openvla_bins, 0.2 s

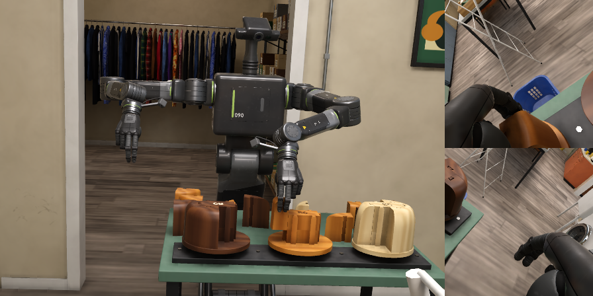R -296 25 1628, -5 98 20, 4 20 -98, 70, tips 15 4 125, 24 89 126, 7 89 125, -9 40 66, -22 39 60. L 179 172 1493, -7 98 21, -3 -21 98, 41, tips 15 -18 124, 24 -74 125, 6 -74 125, -10 -43 55, -22 -42 50. Base. Camera 623, 5 -98 -20

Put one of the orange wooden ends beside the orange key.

128 128 128 128 128 128 185 128 128 128 128 128 128 128 128 128 128 128 128 128 128 128 126 146 131 128 128 127 69 127 135 133 129 123 130 128 124 130 128 128 128 128 128 128 128 128 128
